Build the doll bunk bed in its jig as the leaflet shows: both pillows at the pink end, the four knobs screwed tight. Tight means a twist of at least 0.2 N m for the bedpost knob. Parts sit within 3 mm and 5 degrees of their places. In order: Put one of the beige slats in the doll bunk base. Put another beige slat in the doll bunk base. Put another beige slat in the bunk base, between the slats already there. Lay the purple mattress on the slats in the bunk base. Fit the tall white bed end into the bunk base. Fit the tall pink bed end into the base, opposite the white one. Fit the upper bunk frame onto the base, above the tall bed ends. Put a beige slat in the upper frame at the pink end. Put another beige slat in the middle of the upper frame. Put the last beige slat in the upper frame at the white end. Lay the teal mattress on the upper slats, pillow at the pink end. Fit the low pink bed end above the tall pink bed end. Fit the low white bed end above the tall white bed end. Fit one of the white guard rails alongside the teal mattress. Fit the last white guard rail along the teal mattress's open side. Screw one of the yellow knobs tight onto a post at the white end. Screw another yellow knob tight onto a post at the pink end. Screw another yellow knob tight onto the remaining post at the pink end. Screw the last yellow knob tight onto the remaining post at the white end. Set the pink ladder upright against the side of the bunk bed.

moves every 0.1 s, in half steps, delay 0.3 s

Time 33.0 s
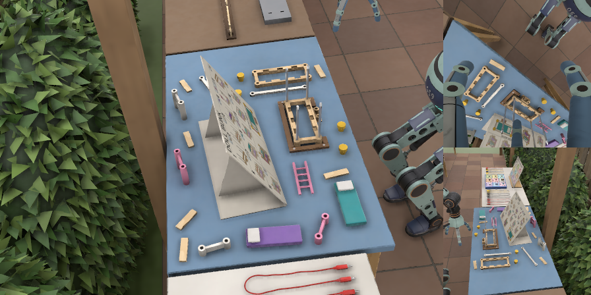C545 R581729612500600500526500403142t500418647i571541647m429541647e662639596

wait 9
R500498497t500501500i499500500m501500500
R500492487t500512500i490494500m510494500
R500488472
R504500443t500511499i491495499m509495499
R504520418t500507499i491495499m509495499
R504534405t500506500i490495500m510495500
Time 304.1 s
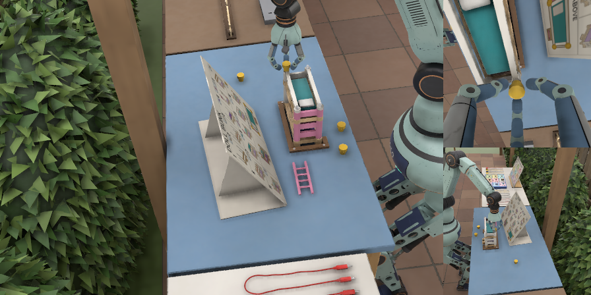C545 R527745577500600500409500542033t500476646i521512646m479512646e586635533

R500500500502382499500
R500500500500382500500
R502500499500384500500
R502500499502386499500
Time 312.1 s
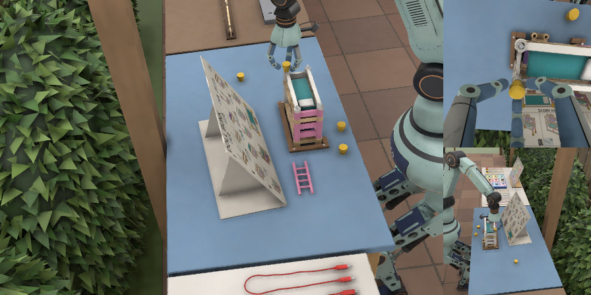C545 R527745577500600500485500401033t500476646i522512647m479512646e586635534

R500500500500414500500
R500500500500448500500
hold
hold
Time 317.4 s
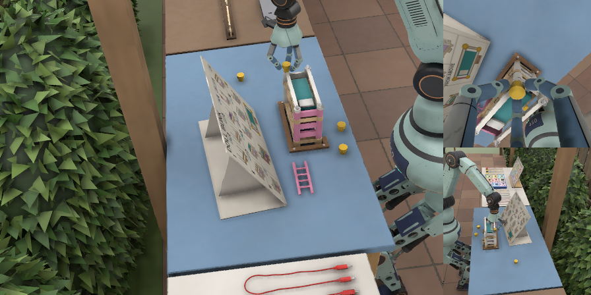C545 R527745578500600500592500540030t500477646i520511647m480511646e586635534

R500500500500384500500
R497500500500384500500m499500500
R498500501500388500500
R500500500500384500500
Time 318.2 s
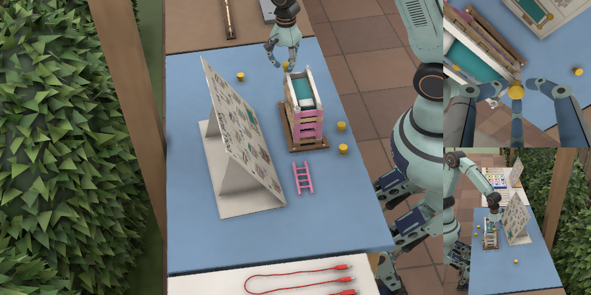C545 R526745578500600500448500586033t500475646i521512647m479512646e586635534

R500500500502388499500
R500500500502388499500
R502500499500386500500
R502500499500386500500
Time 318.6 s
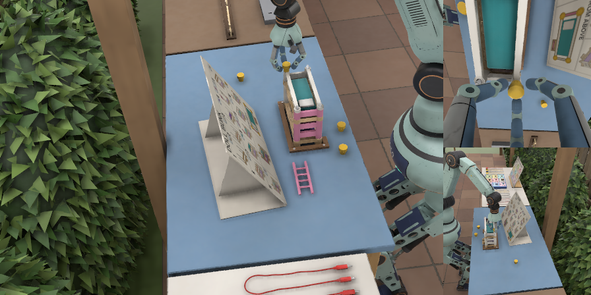C545 R526745578500600500403500526033t500475646i521512647m479512646e586635534

R500500500502386499500
R500500500502386499500
R500500500500388500500
R500500500500386500500
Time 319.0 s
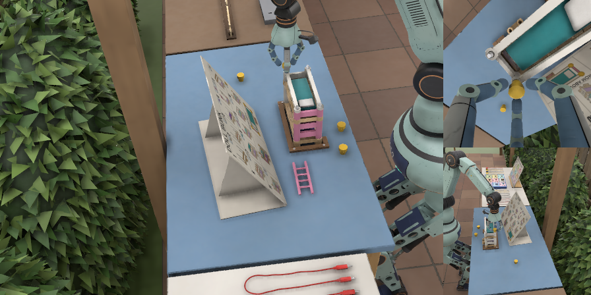C545 R527745577500600500423500436033t500475646i521512647m479512646e586635534

R500500500502384499500
R500500500502386499500
R500500500500398500500
R500500500500414500500
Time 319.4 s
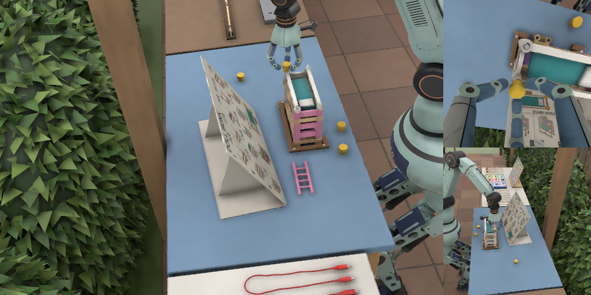C545 R526745577500600500498500400033t500475646i521512647m479512646e586635534

R500500500500448500500
R500500500500482500500
hold
hold
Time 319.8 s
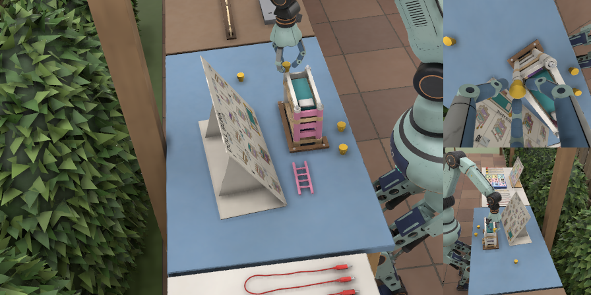C545 R526745577500600500555500417033t500475646i521512647m479512646e586635534

R502500499500502500500t500504500i495497500m504498500
R502500499500504500500
R500500500500506500500t500504500
R498500501500506500500t500504500i495497499m504498500
R500500500500506500500t500504500i499500499m504498500
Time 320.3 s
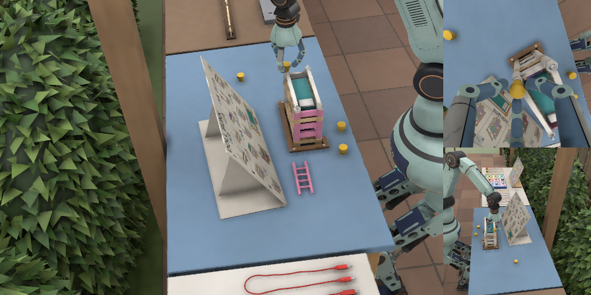C545 R527745577500600500556500417029t500477646i519511647m480511646e586635534

R500500500500512500500t500499500
R500500500500528500500t500504498i492495496m506497497
R500500500500550500500t500513494i481489490m515491491
R500500500500578500500t500517492i477487487m519488488
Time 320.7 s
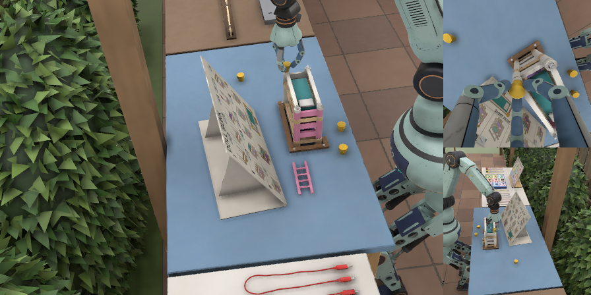C545 R527745577500600500553500415024t500480647i517510647m483510647e586635534

R500500500500598500500
R499500498500608500500t500517492i477488487m520488488
R497502500500610500500t500519490i475487484m522487485
R498502501498610501500t500521489i472486482m525486483
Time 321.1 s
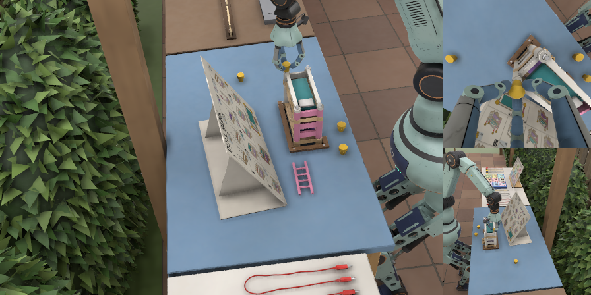C545 R527745577500600500518500402021t500481646i517509646m485509646e586635534

R500502500498612501500t500522488i471485481m526485482
R500502500500612500500
R499502498500612500500
R499502498500612500500
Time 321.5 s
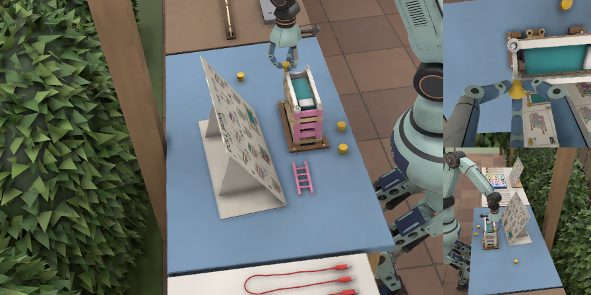C545 R527745577500600500433500426020t500482646i516508646m485509646e586635534

R500502500498610501500
R500504500498610501500
R500504500500610500500
R497504500500610500500
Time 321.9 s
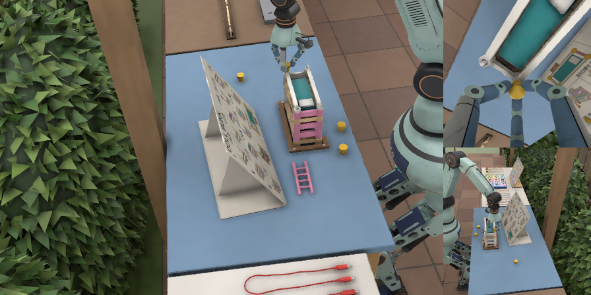C545 R527745577500600500400500500020t500482646i516508646m485509646e586635534

R497504500500610500500
R500504500500600500500
R500504500500582500500
R500504500500550500500i470487481m524483482
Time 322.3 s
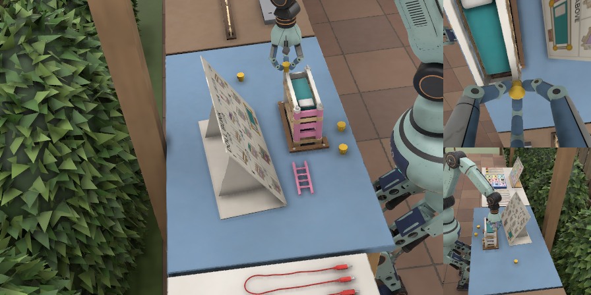C545 R526746578500600500432500573020t500482646i516508646m485509646e585635534

R499504498500520500500
Ri468488480m521481483
hold
R500504500500502500500
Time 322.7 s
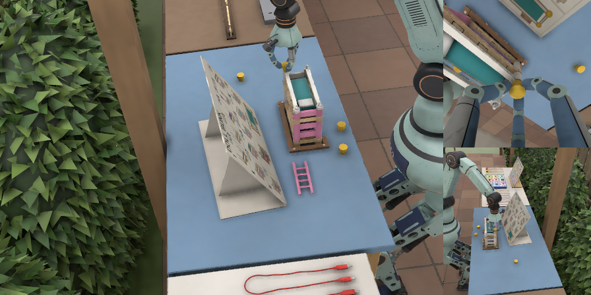C545 R527746578500600500475500597020t500482646i518507646m488511645e585635534

R500506500500514500500i468489480m520480483
R500506500500524500500
R499506498500518500500
hold
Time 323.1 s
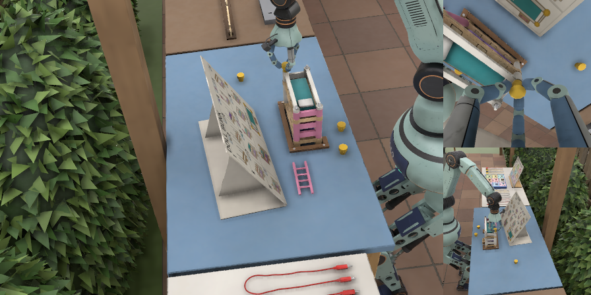C545 R527746578500600500476500597020t500482646i518507646m488511645e585635534

R500504500500502500500
Rt501521488i468489480m521480482
hold
hold
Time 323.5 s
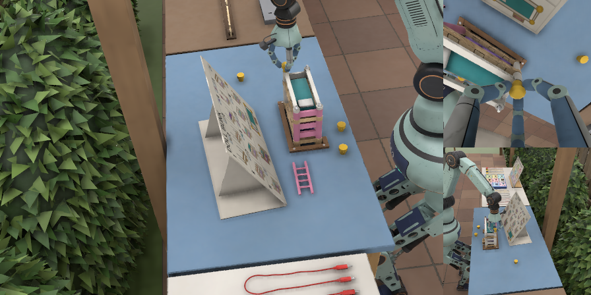C545 R527746577500600500487500599020t500482646i517508646m487510645e586635534

R497504500500516500500t501521489m520479483
R498504501500528500500
R500504500499520498500
R500504500499508498500
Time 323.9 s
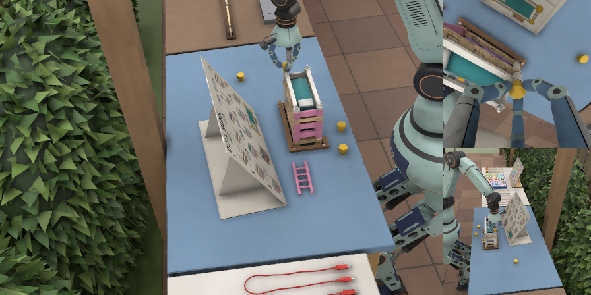C545 R527746577499600500489500599019t500482645i517509646m486509645e586635534

hold
hold
R500504500500512500500
R500504500500524500500
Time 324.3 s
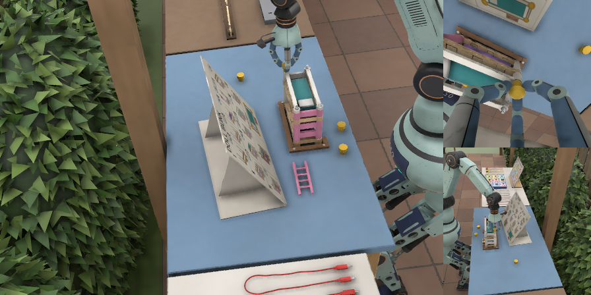C545 R527746578500600500501500600019t500482646i516510646m486509645e585635534

R500504500500528500500t501521488i471486480m522480482
R497504500500526500500
R497504500500516500500
hold
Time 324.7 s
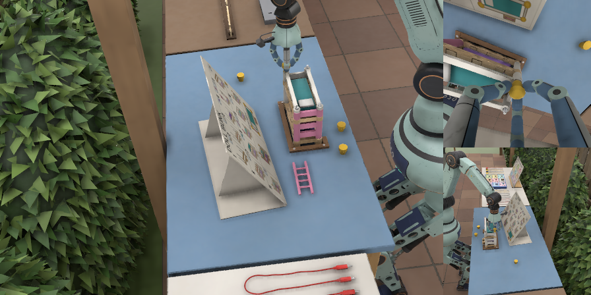C545 R527746577500600500512500599019t500482646i515510646m486509645e585635534

R500504500500502500500
hold
R500504500500504500500
R500504500500514500500
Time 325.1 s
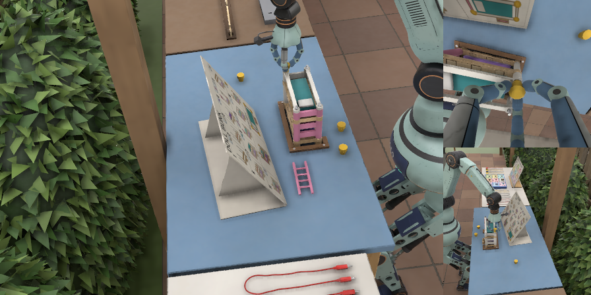C545 R527746577500600500521500598019t500482645i516509646m486509645e585635534

R500504500500524500500
R498504501500518500500
Rt501521489i470486481m520479483
Rt501522488
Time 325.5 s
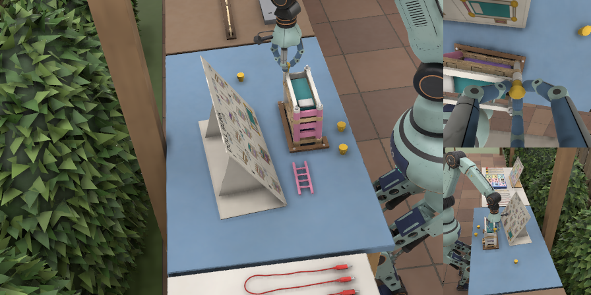C545 R527746577500600500530500595019t500482645i516509646m486509645e586635534

Rt501522488
R500504500502504499500t501522488
R500504500500516500500t501522488
R498504501500524500500t501522488m519478483
R498504501500518500500t501522488
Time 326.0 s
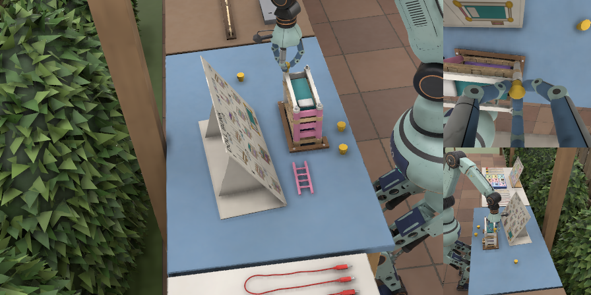C545 R527746577500600500534500594019t500482645i516509646m487509645e586635534

Rt501522488
Rt501522488
Rt502522488
Rt501517491i476490486m517486488
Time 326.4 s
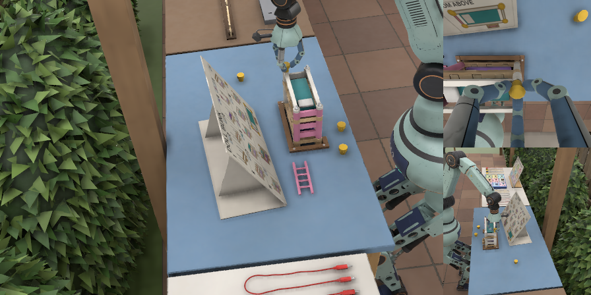C545 R527746577499600500544500590019t500482646i516508646m487509645e586635534

R500504500500492500500t500506498i491496497m505494497
R500502500500484500500t500499500i501500500m499500500
R498500501500482497500t500497500i502501500m497501500
R498496501500484497500t500495500i504502500m496502500
R497482500500486500500t500488500i510506499m489506500
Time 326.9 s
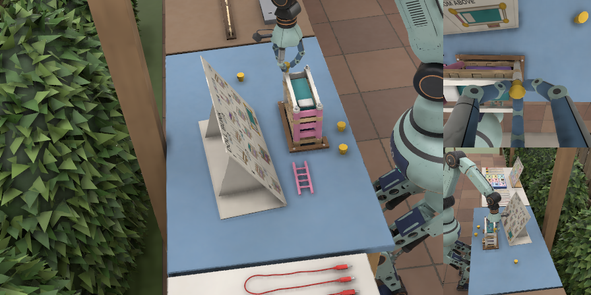C545 R527746577499600500539500592022t500481646i517509647m486510645e586635534

R497466502500484500500t500490501i509506500m488506501
R487458516500468500500t500494501i506504500m491504501
R471462534500452500500m497501500
R456486548500442500500
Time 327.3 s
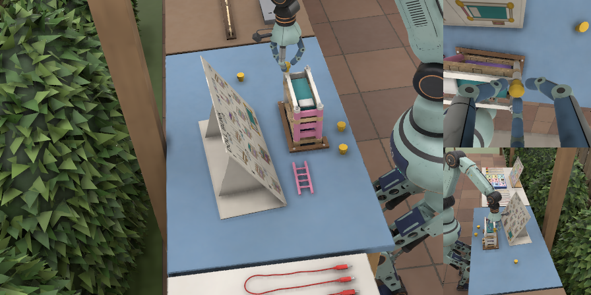C545 R526742578500600500528500596041t500470646i525514646m476514646e587635533

R451514554500440500500m501500500
R450530555500438500500
R451536554500438500500
R451542554501436502500
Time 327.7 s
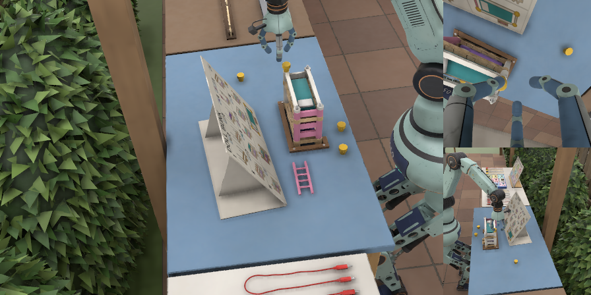C545 R518738587500600500487500599046t500469647i527515646m473516646e581639539

R453544553501436502500
R453542550501438502500
R451542551501438502500
R451542551501438502500
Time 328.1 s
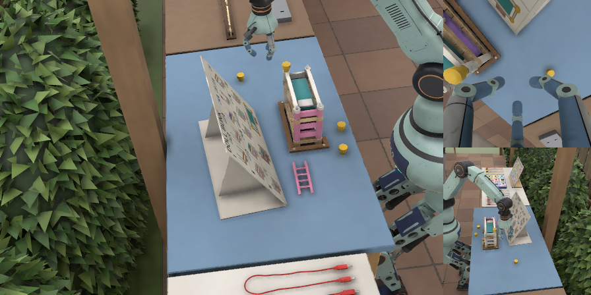C545 R509746597500600499449501586046t500469647i527515646m474516646e572646546

R454544552501438502500
R456550551501438502500
R459554545501440502500
R466556537501442502500
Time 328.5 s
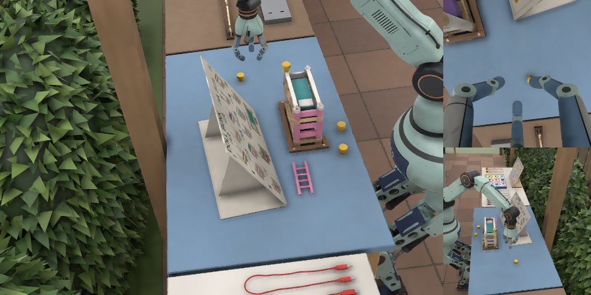C545 R498756610500600499412501548046t500469647i527515646m474516646e560662559

R472558530501446502500
R484548518501464502500
R493536508503482500500
R500520500
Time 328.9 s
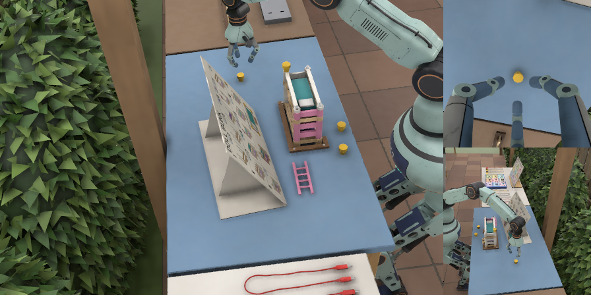C545 R490768619500600499400500507046t500469647i527515646m474516646e553677566

hold
R500500500
hold
R500502500
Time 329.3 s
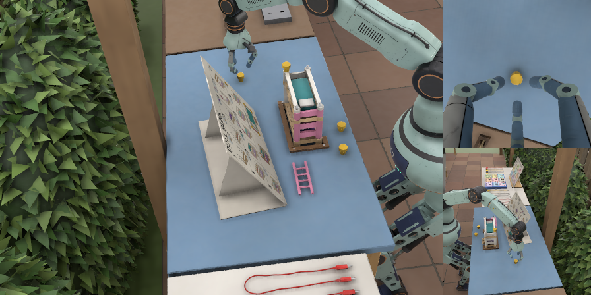C545 R489773619500600500400500498046t500469647i527515646m474516646e552680567

R500514500
R500526500
R500540500
R500546500
R500538500
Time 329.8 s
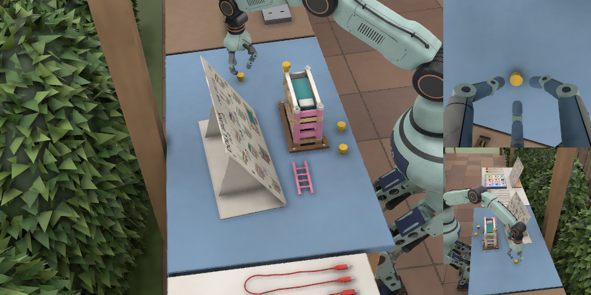C545 R489776620500600500400500499046t500469647i527515646m474516646e552681567

R500524500
R500512500
hold
R500500500
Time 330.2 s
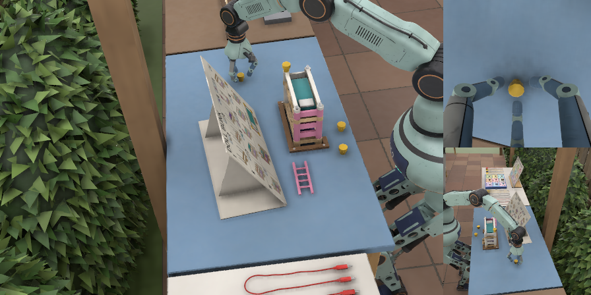C545 R490784620500600500400500499046t500469647i527515646m474516646e550685568

hold
Rt500506499i496498500m503498500
hold
Rt500506500i496498500m504497500
Rt500504500i496498500m504498500
Rt500504500i496498500m504498500
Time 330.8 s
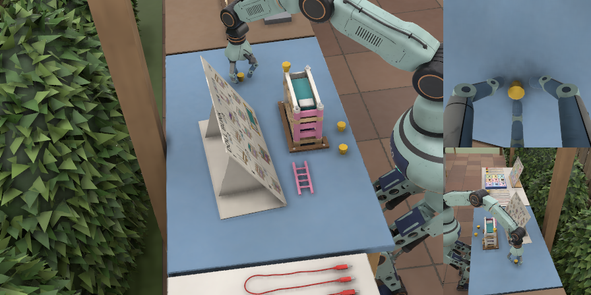C545 R489785620500600500400500499042t500472647i525514646m475515646e550685568

Rt500505500i496498500m504498500
Rt500504500i496498500m504498500
Rt500504500i496498500m504498500
Rt500505500i496498500m504497500
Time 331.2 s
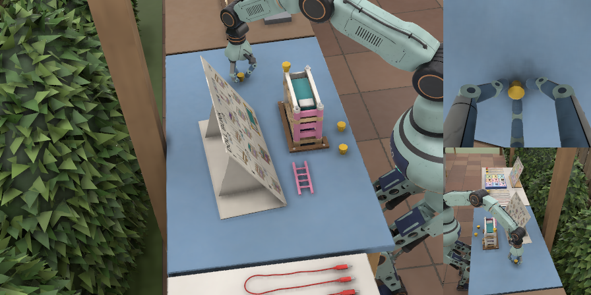C545 R489785620500600500400500499031t500477646i521512646m479512646e550685568

Ri496497500m504497500
Rt500502499i496498498m503498498
Rt500507496i490494495m510494495
Rt500512494i485491491m516491491
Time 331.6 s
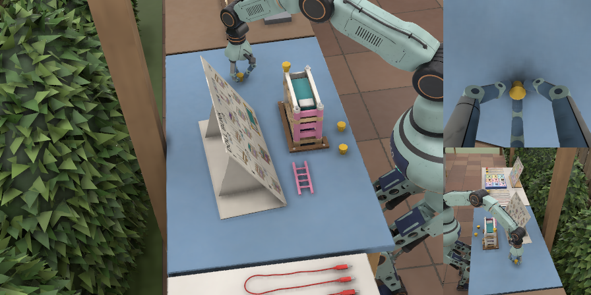C545 R490785620500600500400500499024t500482647i517510647m482511647e550685568

Rt500512494i485491491m516491491
hold
R500492497
R501482494498498501500
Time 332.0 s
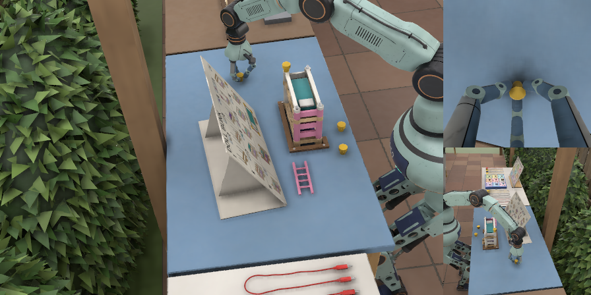C545 R489785620500600500400500499021t500483646i516509646m483510646e550685568

R503474482500486500500
R507470467500470500500
R506464447500454500500
R509460431500444500500
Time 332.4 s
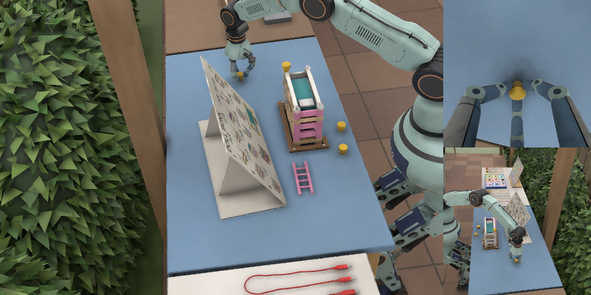C545 R490782619500600500400500497020t500483646i516509646m483510646e551682567

R512460422499438498500
R512462419499436498500
R513464420500438497500
R513464420502438499500
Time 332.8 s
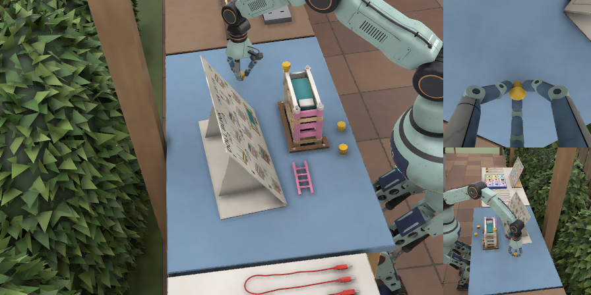C545 R491774606499600500408499462020t500483646i516509646m483510646e554669558

R515466419499438498500
R518466419499436498500
R523464423499436498500
R527464422499436498500
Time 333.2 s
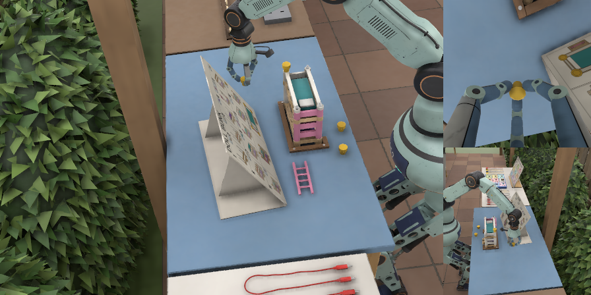C545 R494766589500600501436500424020t500483646i516509646m483510646e558658547

R531464424499436498500
R535464426500436500500
R540464428500438500500
R544464430499438498500
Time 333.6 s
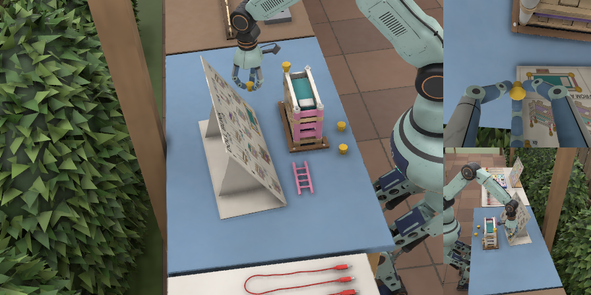C545 R499759571500600500478500402020t500483646i516509646m483510646e566648538

R546464433499436498500
R547466437499438498500
R551464436499436498500
R554466436499436498500
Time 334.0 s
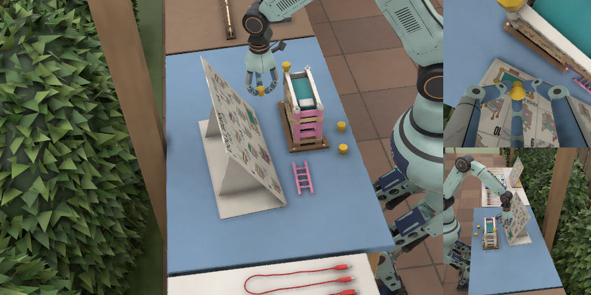C545 R508751556499600501526501403020t500483646i516509646m483509646e578639529

R555468438500438497500
R555468438500438497500i485493492m516493492
R551474442499442498500
R546482448499448498500
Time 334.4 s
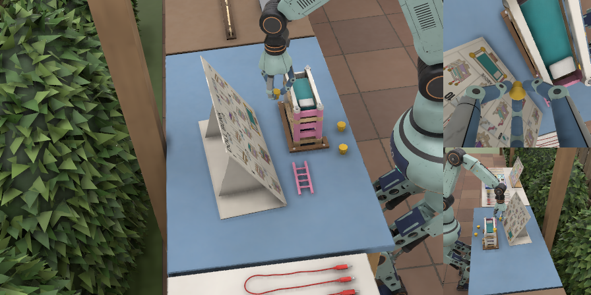C545 R519744542499600500568501426020t500483646i516509646m483509646e592632523

R534498463499466498500
R518512478497484500500
R507512489498494501500
hold
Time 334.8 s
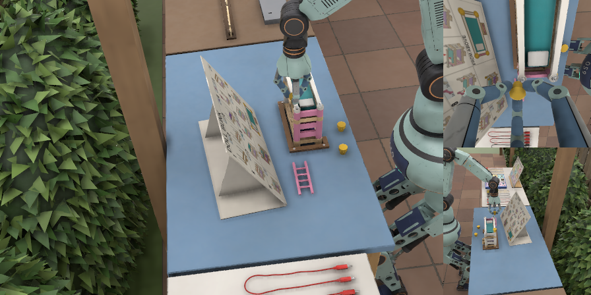C545 R528739531500600501590500457020t500483646i516509646m483510646e601629521

hold
hold
hold
R496504508499498498500
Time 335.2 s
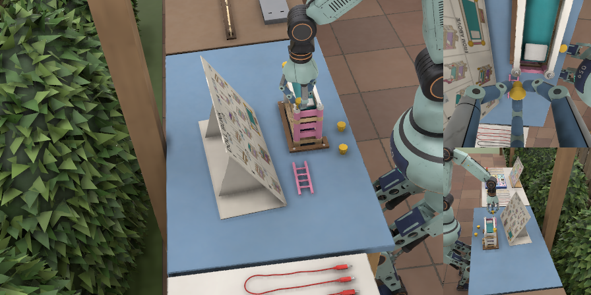C545 R531741528499600500593501464020t500483646i516509646m483510646e603629520

R492506516500494500500
R492508519500492500500
R495508517502492499500
R497506510
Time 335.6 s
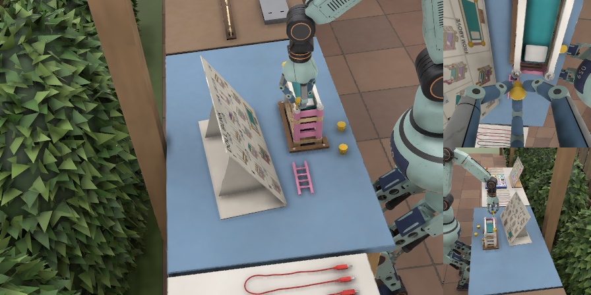C545 R530741529500600500594500465020t500483646i516509646m483510646e602629520

R498506504
R500508500
R500508500
R500510500
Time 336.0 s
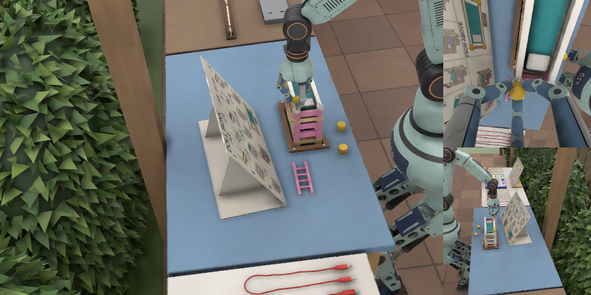C545 R529743532500600500595500469020t500483646i516509646m483510646e600629521

R500512500
R499510498
R499510498
hold
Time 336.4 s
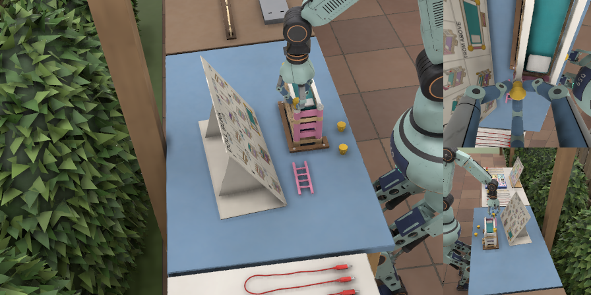C545 R529744532500600500595500469020t500483646i516510646m484510646e599630521

hold
R500508500500524500500
R500504500498550501500t500510496i486493494m514492493
R500504500498578501500
R500506500500598500500t500509496i486494494m513492494
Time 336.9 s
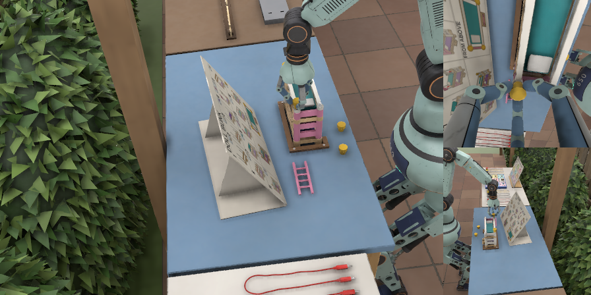C545 R529745532500600500594500467020t500484645i517510646m484510646e598630521

R502506499500610500500
R502506499500612500500i486495494m512492494
R502506499499612498500
R502506499497614500500
